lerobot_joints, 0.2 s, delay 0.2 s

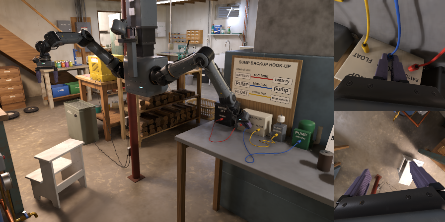R joints 142 17 -144 70 -75 57 -96, 580 -264 358, 5 4 -100, 69 -72 0, 94. L joints -9 121 -105 106 -16 -2 -95, -241 714 57, -64 22 -73, -6 -97 -24, 14. Torso joints 612. Base. Camera 1192 1329 653, -70 -65 -31, -68 74 -1
{"right_j1.pos": 141.7, "right_j2.pos": 17.3, "right_j3.pos": -144.0, "right_j4.pos": 69.8, "right_j5.pos": -74.7, "right_j6.pos": 56.5, "right_j7.pos": -96.0, "right_grip.pos": 100, "left_j1.pos": -9.2, "left_j2.pos": 120.6, "left_j3.pos": -105.0, "left_j4.pos": 105.5, "left_j5.pos": -16.5, "left_j6.pos": -1.7, "left_j7.pos": -94.9, "left_grip.pos": 15, "t1.pos": 611.8, "forward.pos": 0.0, "left.pos": 0.0, "turn_left.pos": 0.0}

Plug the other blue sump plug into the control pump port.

{"right_j1.pos": 141.7, "right_j2.pos": 17.3, "right_j3.pos": -144.0, "right_j4.pos": 69.8, "right_j5.pos": -74.7, "right_j6.pos": 56.5, "right_j7.pos": -96.0, "right_grip.pos": 100, "left_j1.pos": -9.3, "left_j2.pos": 121.0, "left_j3.pos": -104.5, "left_j4.pos": 105.9, "left_j5.pos": -16.8, "left_j6.pos": -1.6, "left_j7.pos": -94.9, "left_grip.pos": 35, "t1.pos": 611.9, "forward.pos": 0.2, "left.pos": 0.0, "turn_left.pos": 0.0}
